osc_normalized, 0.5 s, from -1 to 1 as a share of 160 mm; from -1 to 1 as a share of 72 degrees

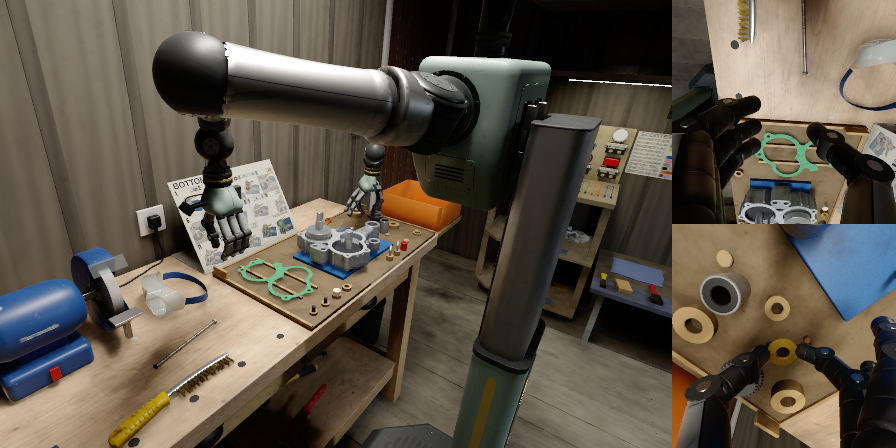R 521 -358 88, 2 3 -100, 58 81 4, 23, tips 0 -22 145, 23 84 143, 0 18 147, -23 82 143. L 451 370 232, -1 0 -100, 100 -1 -1, 42, tips 0 31 144, 23 -30 146, 0 -29 146, -23 -29 146. Base. Camera -198 833 632, 54 -74 -40, -80 -60 4

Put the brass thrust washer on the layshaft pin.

[-0.161, 0.417, 0.134, 0.003, 0.002, 0.562, 0.87, 0.000, 0.000, 0.000, 0.000, 0.000, 0.000, 0.000, 0.000, 0.000, 0.000, 0.000, 0.000, 0.002, 0.000, -0.001, 0.000, 0.000, 0.000, 0.33, 0.000, 0.000, 0.000, 0.000, 0.000, 0.000, 0.000, 0.000, 0.000, 0.000, 0.000, 0.000, 0.000, 0.000, 0.000]
